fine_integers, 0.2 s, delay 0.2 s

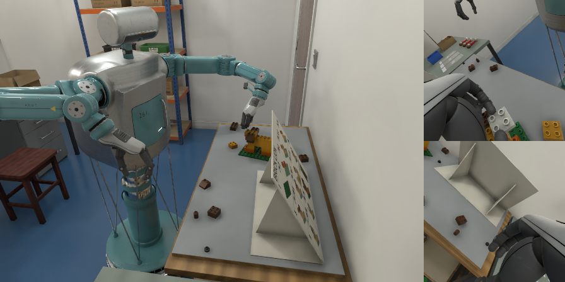R 373 -370 226, 0 -1 -100, 97 26 0, 43, tips 15 18 125, 21 76 125, 4 76 125. L 493 202 134, -18 0 -98, 1 100 -1, 18, tips 17 -21 107, 18 -63 108, 6 -45 63. Base. Camera 855 -857 659, -40 79 -47, 90 43 -4
37302,-37040,22575,19120,24883,-60,4350,1515,1756,12461,2103,7574,12507,419,7638,12481,49316,20213,13395,-151,-29618,71,1816,1660,-2079,10728,1799,-6282,10816,635,-4508,6348,0,0,0

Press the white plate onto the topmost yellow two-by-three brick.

37299,-37034,22575,19123,24885,-59,4346,1512,1759,12465,2101,7594,12509,420,7657,12487,49561,20394,12768,-129,-29639,28,307,1620,-2349,10556,1896,-5674,10519,636,-4511,6338,1,7,2
